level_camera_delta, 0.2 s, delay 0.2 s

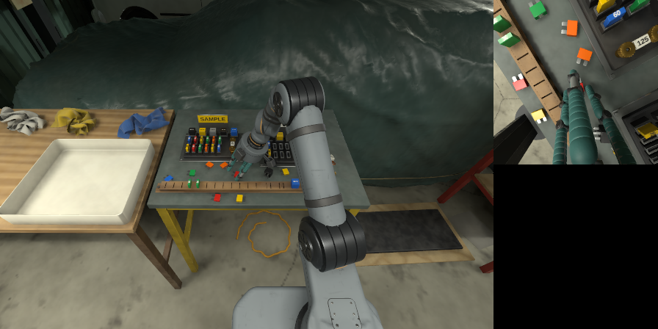R -43 733 604, -37 92 10, -20 -19 96, 44. Base. Head 0 49. Camera 756, 0 75 66, 100 0 0

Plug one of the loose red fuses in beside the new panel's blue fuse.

R500502501500500500500 B500500500
